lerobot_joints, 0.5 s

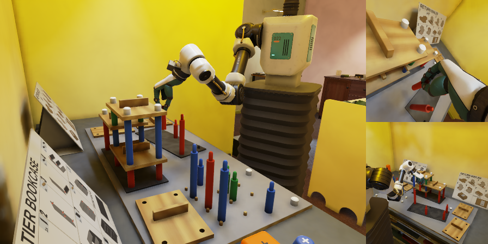R joints 37 -6 83 -47 -109 68, 518 -296 222, 3 -2 -100, 9 -100 2, 0, tips 16 39 124, 24 52 125, 6 56 125, -10 43 56, -22 42 50. Torso joints 447. Base. Camera 1219 295 450, -78 -55 -30, -58 81 1
{"j1.pos": 36.7, "j2.pos": -6.4, "j3.pos": 83.5, "j4.pos": -47.1, "j5.pos": -109.5, "j6.pos": 68.4, "grip.pos": 0, "thumb_x.pos": 15.9, "thumb_y.pos": 38.7, "thumb_z.pos": 123.6, "index_x.pos": 23.9, "index_y.pos": 51.7, "index_z.pos": 124.9, "middle_x.pos": 6.3, "middle_y.pos": 56.4, "middle_z.pos": 124.9, "ring_x.pos": -9.8, "ring_y.pos": 43.0, "ring_z.pos": 56.0, "little_x.pos": -21.9, "little_y.pos": 41.6, "little_z.pos": 50.5, "t1.pos": 447.4, "forward.pos": 0.0, "left.pos": 0.0, "turn_left.pos": 0.0}

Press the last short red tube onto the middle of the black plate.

{"j1.pos": 36.7, "j2.pos": -6.6, "j3.pos": 83.4, "j4.pos": -47.4, "j5.pos": -109.5, "j6.pos": 68.4, "grip.pos": 0, "thumb_x.pos": 15.2, "thumb_y.pos": 53.1, "thumb_z.pos": 117.8, "index_x.pos": 22.1, "index_y.pos": 46.5, "index_z.pos": 122.9, "middle_x.pos": 5.6, "middle_y.pos": 45.7, "middle_z.pos": 119.2, "ring_x.pos": -10.0, "ring_y.pos": 42.4, "ring_z.pos": 55.9, "little_x.pos": -21.5, "little_y.pos": 41.7, "little_z.pos": 50.4, "t1.pos": 447.4, "forward.pos": -14.3, "left.pos": -47.3, "turn_left.pos": 0.0}
